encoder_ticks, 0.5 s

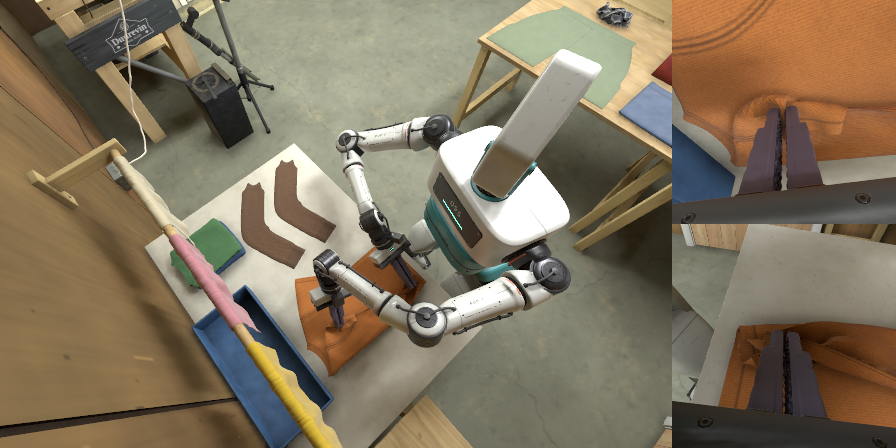R joints 56 38 -83 121 -91 46 -38, 264 75 27, -24 76 -60, 95 30 0, 3. L joints 90 1 -105 65 79 -100 -20, 533 98 30, 9 48 -87, -99 -8 -15, 5. Torso joints 283. Base. Camera 571 272 1152, -13 -40 -91, -92 39 -4
2682,2477,1107,3429,1013,2569,1618,3,3073,2059,859,2789,2944,908,1824,5,283,0,0,2048

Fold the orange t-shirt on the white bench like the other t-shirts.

2640,2480,1135,3421,1078,2528,1541,1,3127,2107,875,2840,2988,858,1836,7,284,0,0,2048
